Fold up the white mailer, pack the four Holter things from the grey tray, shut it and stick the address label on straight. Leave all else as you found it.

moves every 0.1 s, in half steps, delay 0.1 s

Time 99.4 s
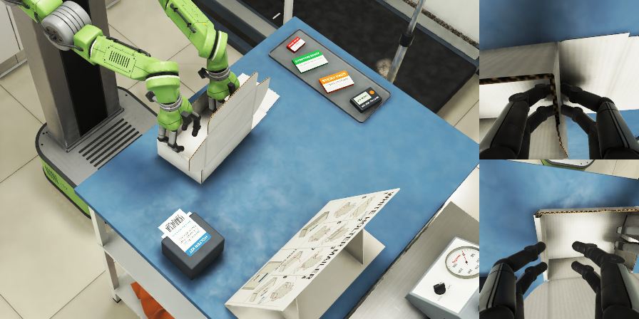C557 R489866497519598498559490580040t519472647i518528647m482528647r482472646e414811542 L522888533523595478570499571000t519506640i518493643m482494641r482508640e468832613

hold
hold
R506488499504498503500
R512476501
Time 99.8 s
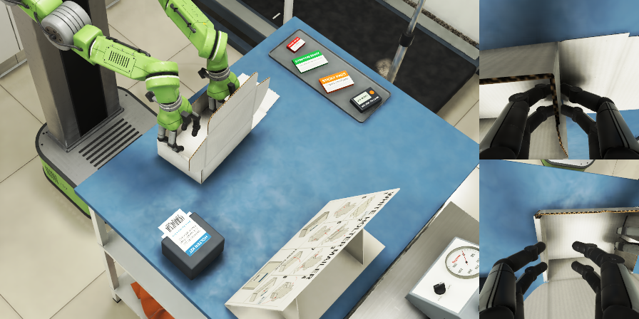C557 R489866497518598499559490580040t519472647i518528647m482528647r482472646e414811542 L522888533523595478570499571000t519506640i518493643m482494641r482508640e468832613

R518468505493498486500
R521466512477500467500
R521464516468500453500
R522464518466500452500
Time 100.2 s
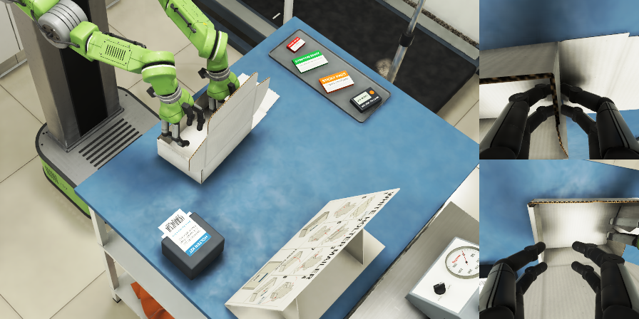C557 R493859498532594491557489582040t519472647i518528647m482528647r482472646e412812544 L522888533523595478570499571000t519506640i518493643m482494641r482508640e467832613

R524466513467498454500
R529464506468498458500
R542462486479500470500
R556462468
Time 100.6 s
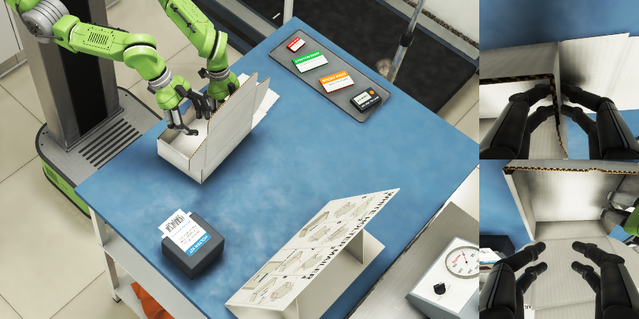C557 R499852499558577472553491584040t519472647i518528647m482528647r482472646e398819554 L522888533523595478570499571000t519506640i518493643m482494641r482508640e468832613

R568472452502500499500
R572486447505498506500
R571502445507498510500
R569512449509500509500
